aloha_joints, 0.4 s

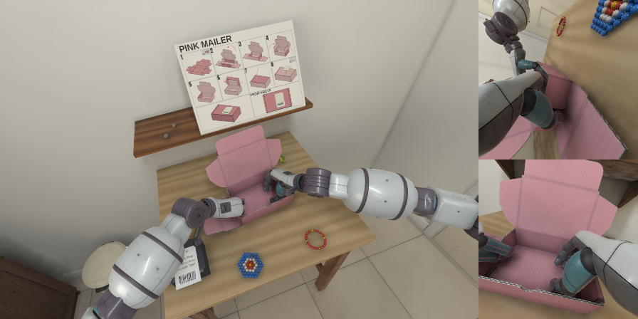R joints 77 47 -64 108 32 -53 72, 769 -98 807, 12 37 -92, 99 -2 12, 34, tips 21 30 153, 30 84 154, 6 84 154. L joints 81 44 -65 100 81 -43 -73, 771 68 804, 58 -14 -80, 21 98 -2, 0, tips 18 -49 152, 25 -66 155, 7 -64 154. Torso joints 411. Base. Camera 293 122 1551, 68 -16 -71, -33 -94 -11
[1.415, 0.772, -1.131, 1.740, 1.418, -0.745, -1.277, 0.00, 0.018, -0.049, 0.152, 0.025, -0.066, 0.155, 0.007, -0.064, 0.154, 1.345, 0.813, -1.110, 1.890, 0.559, -0.930, 1.249, 0.28, 0.021, 0.030, 0.153, 0.030, 0.084, 0.154, 0.006, 0.084, 0.154, 0.411, 0.000, 0.000, 0.000]

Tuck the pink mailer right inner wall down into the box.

[1.412, 0.754, -1.142, 1.699, 1.434, -0.754, -1.307, 0.00, 0.025, -0.073, 0.142, 0.028, -0.046, 0.146, 0.006, -0.058, 0.150, 1.323, 0.808, -1.110, 1.885, 0.520, -0.921, 1.265, 0.33, 0.018, 0.024, 0.154, 0.030, 0.084, 0.155, 0.006, 0.085, 0.155, 0.410, 0.000, 0.000, 0.000]
